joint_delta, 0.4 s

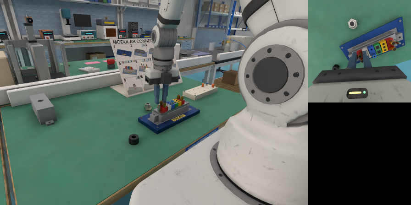R joints 19 28 128 0 23 0, 444 -135 85, 1 0 -100, -33 -94 0, 19. Torso joints 528. Base. Camera 26 275 346, 67 -61 -42, -66 -75 4

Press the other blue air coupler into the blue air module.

R533469470502561455503 B500500500
